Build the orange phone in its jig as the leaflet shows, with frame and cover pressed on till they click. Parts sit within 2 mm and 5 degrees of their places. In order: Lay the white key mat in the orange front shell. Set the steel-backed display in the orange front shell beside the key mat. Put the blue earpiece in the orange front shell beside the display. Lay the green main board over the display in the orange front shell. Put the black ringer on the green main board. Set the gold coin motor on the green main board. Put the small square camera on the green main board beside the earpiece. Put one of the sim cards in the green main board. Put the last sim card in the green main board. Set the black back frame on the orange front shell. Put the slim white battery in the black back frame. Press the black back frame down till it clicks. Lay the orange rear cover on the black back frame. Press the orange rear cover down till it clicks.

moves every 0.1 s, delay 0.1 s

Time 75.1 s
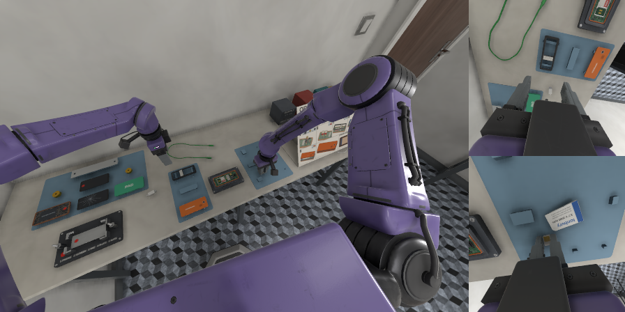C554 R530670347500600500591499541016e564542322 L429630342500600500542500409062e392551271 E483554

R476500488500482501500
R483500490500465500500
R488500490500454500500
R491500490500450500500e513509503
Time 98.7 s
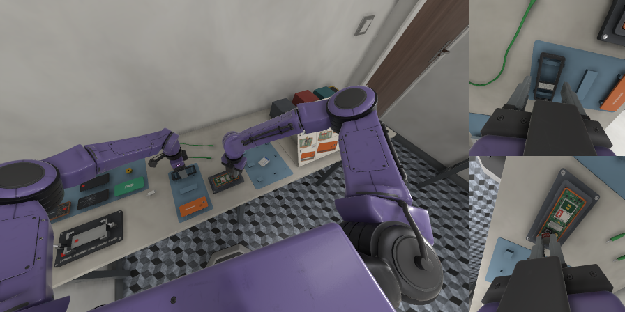C554 R492661338501600500402501517015e564562327 L436664345499600500542500409062e400570281 E483554

R460500490500445500500
R467505491500454501500
R476509493500466501500e482515501
R487508496500481501500e490513501
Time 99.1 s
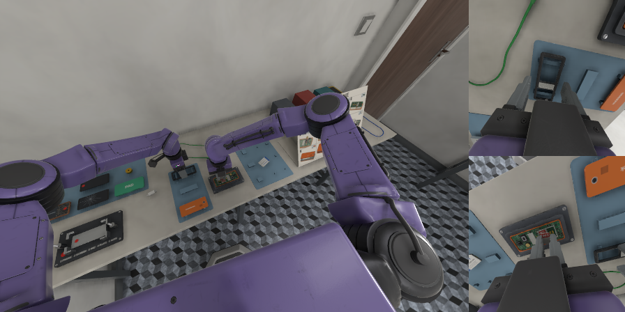C554 R481663335500600500407500463015e554566329 L436663346500600500542500409062e400569281 E483554

hold
hold
hold
R500499500500500500500
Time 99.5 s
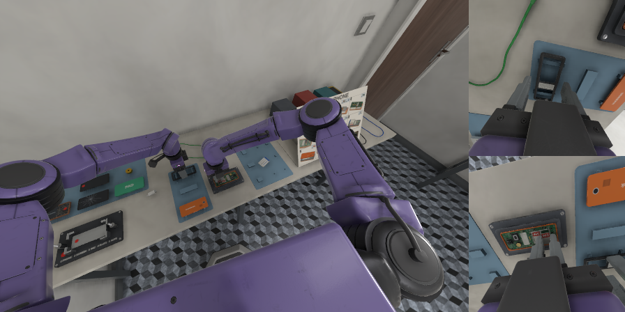C554 R480664335500600500409500459015e553569329 L436664345500600500542500409062e400570281 E483554

R500499500
R500500500 L500501500500501499493
R501503500 L500505499
R501505500 L501510499
R501505500 L500511499
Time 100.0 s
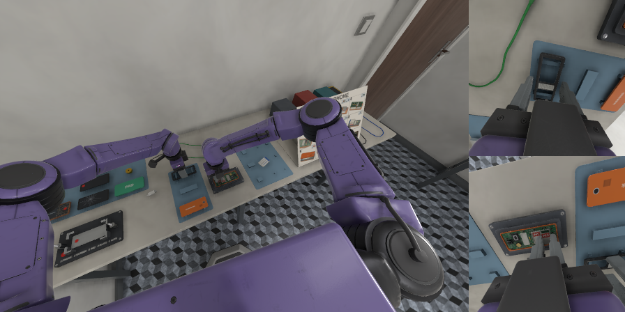C554 R480665335500600500409500459015e553569329 L436666345500600500541500409055e400571281 E483554

R500504500 L500509500
L500505500
hold
hold
